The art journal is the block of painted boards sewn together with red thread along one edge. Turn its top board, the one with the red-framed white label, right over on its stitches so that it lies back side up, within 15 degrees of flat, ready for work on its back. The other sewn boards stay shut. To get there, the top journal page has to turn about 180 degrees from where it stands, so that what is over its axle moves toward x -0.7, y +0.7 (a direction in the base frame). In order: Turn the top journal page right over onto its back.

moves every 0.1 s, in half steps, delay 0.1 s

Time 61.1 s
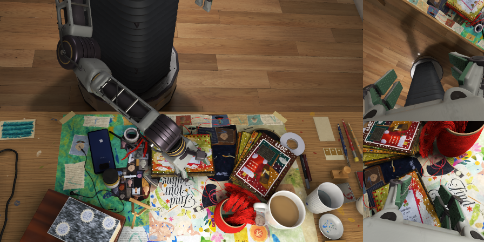C561 R537743342549587490442524422066e441710421 L543670450500600500434500425112e579627543

R498450516
R500446518
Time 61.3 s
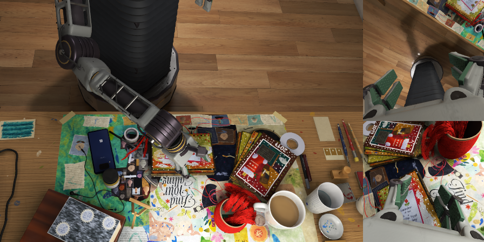C561 R537739343549586490442524422066e440710421 L543670450500600500434500425112e579627543

R500450518
R500464516
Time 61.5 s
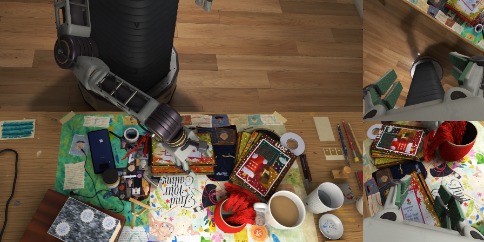C561 R537733345549586490442524422066e439709420 L543670450500600500434500425112e579627543

R499478512
R498490508
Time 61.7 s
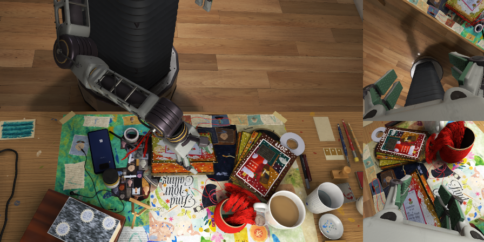C561 R536730346549586490442524422066e439709420 L543670450500600500434500425112e579627543

hold
R499496504
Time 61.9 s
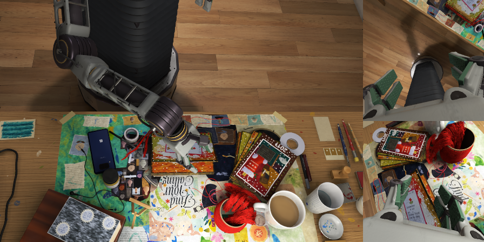C561 R536730346549586490442524422066e438709420 L543670450500600500434500425112e579627543

hold
R499492506498498501500
R497474520491494504500
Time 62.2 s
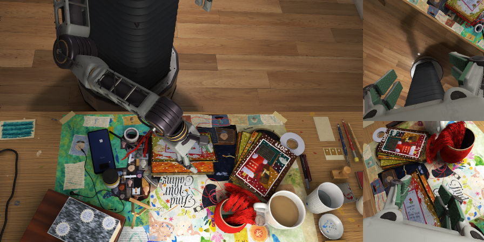C561 R536729346549587490442524422066e438709420 L543670450500600500434500425112e579627543

R495452538482490506500
R495442554478486507500
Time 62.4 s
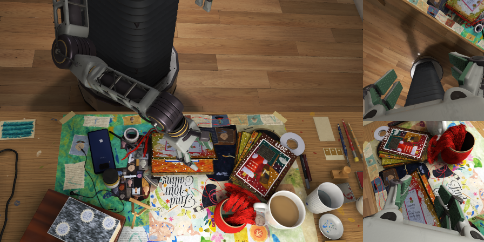C561 R536726349548587488444519420066e437709420 L543670450500600500434500425112e579627543

R495442567475484509493
R493448574473484508500
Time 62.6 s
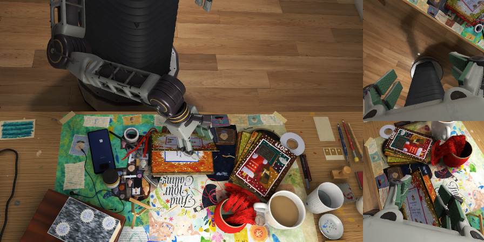C561 R536720355546587482448510415066e434709419 L543670450500600500434500425112e579627543

R494456579473482508485
R493468583473482510500
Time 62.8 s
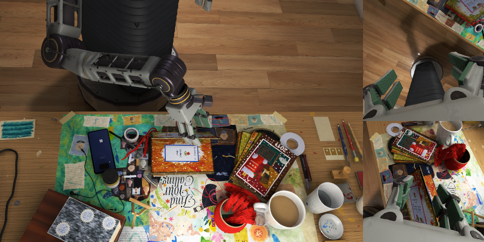C561 R535715363545586476453499412056e430710420 L543670450500600500434500425112e579627543

R494480585475482511492
R492490578475482511500
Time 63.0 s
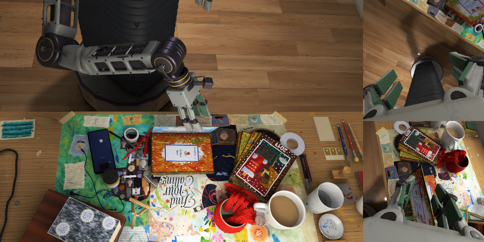C561 R534712372543585470459488410048e426710420 L543670450500600500434500425112e579627543

R490498570473482510500
R488510567473482510500
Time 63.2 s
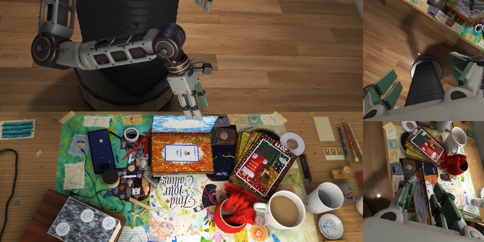C561 R533712380542583464466478409043e422710420 L543670450499600500434500425112e579627543

R490518568473482510500
R495528567473482510500
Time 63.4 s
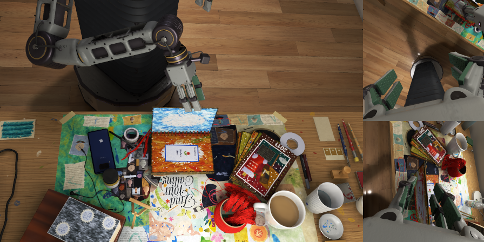C561 R532714387542581458473467410043e418710421 L543670450500600500434500425112e579627543

R496534561473482510500
R497544559473482510500
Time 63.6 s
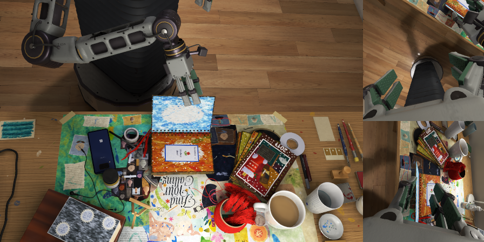C561 R531717393542578453480457412043e415711422 L543670450500600500434500425112e579627543

R499554557471482510503
R500564553471482510500
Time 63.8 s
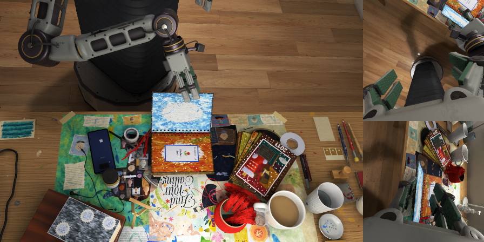C561 R531723399542574448488448416043e412711423 L543670450500600500434500425112e579627543

R499568547473484508505
R499568539475484509500
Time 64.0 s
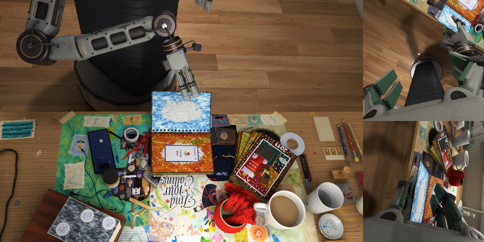C561 R531730405543570443495438421048e410713424 L543670450500600500434500425112e579627543

R499564529480486508503
R498556518488492506500
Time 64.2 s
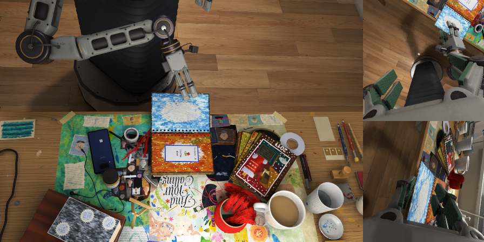C561 R531738408545566439501432427051e408714426 L543670450500600500434500425112e579627543

R498548510
R497536503
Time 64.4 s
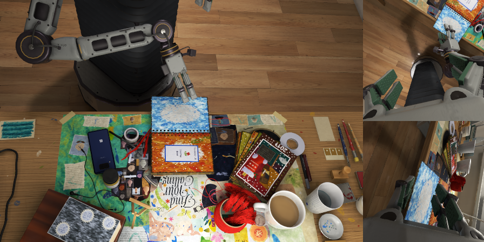C561 R531744410545564438504429429052e407716428 L543670450500600500434500425112e579627543

R498526500
R499520498
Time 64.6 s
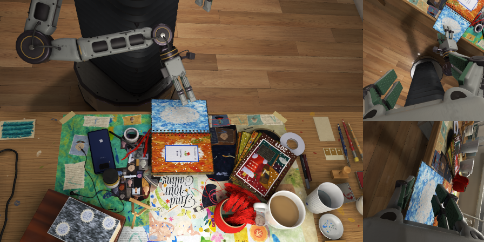C561 R531748410545565438504429429052e406717429 L543670450500600500434500425112e579627543

R500516500500500500503
R499510504
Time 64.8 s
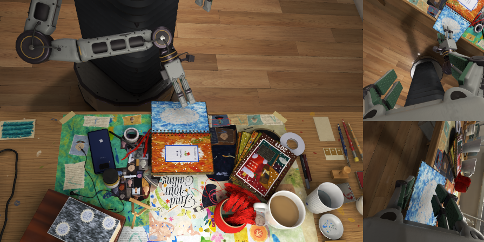C561 R531750409545565438504430429052e406717429 L543670450500600500434500425112e579627543

R500504508
R500500508
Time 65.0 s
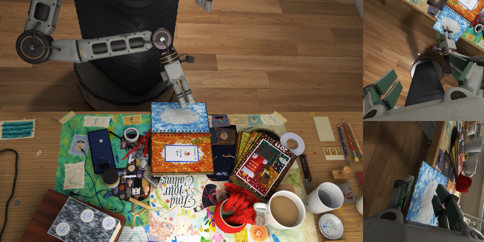C561 R531752409545565438504430429055e405718430 L543670450500600500434500425112e579627543

hold
hold
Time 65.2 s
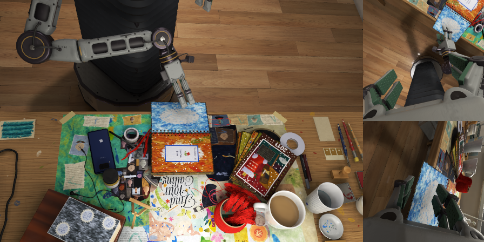C561 R531752410545565438504430429055e406718430 L543670450500600500434500425112e579627543

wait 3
R498490526
R495482546500500500511
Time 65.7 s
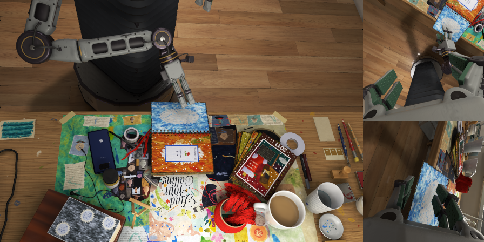C561 R531752410545565438504430429055e406718430 L543670450500600500434500425112e579627543

R491464547e505500497
R486444534498500500540
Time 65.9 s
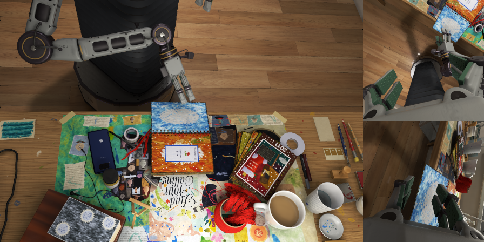C561 R530750415545565438504430429056e406719430 L543670450500600500434500425112e579627543

R479426530498500500535
R476420531500500500537
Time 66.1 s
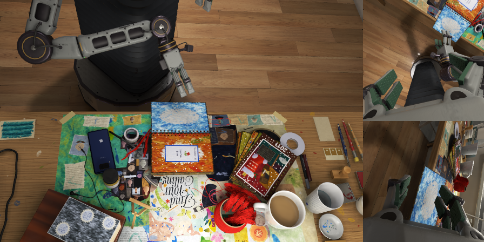C561 R529745419545564438504429429076e406718429 L543670450500600500434500425112e579627543

R479428528
R484442523
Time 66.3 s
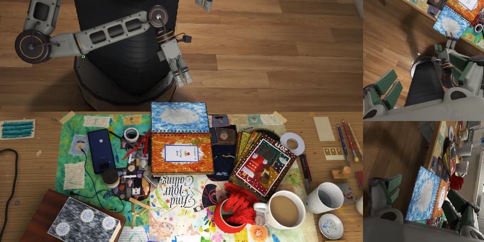C561 R526737422546564438504429429110e405716428 L543670450500600500434500425112e579627543

R492466515
R499486506
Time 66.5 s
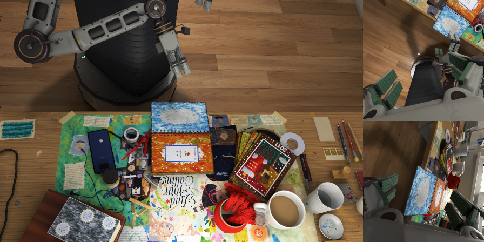C561 R524730424546564438504429429112e406715428 L543670450500600500434500425112e579627543

hold
hold
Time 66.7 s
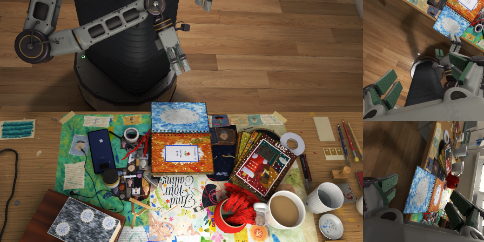C561 R524729425545564438504430429112e406715427 L543670450500600500434500425112e579627543

hold
hold
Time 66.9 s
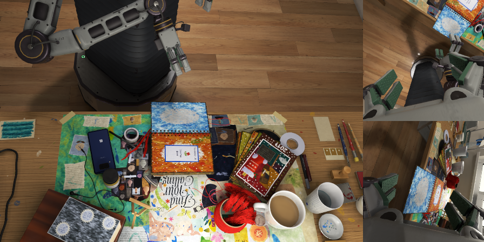C561 R524729425545564438504429429112e406715427 L543670450500600500434500425112e579627543

hold
hold
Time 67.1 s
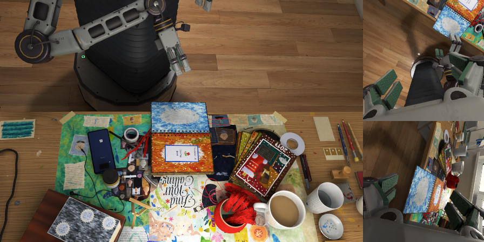C561 R524729425545564438504429429112e406715427 L543670450500600500434500425112e579627543

hold
hold
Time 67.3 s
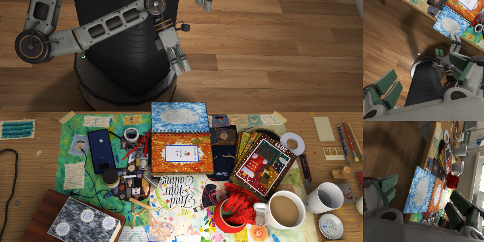C561 R524729425545564438504429429112e406715427 L543670450500600500434500425112e579627543

hold
hold
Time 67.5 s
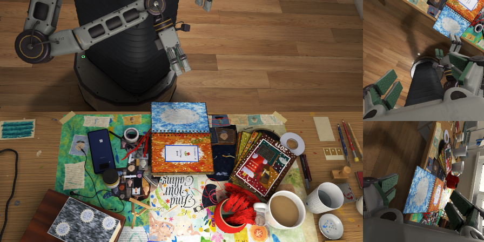C561 R524729425545564438504429429112e406715427 L543670450500600500434500425112e579627543

done
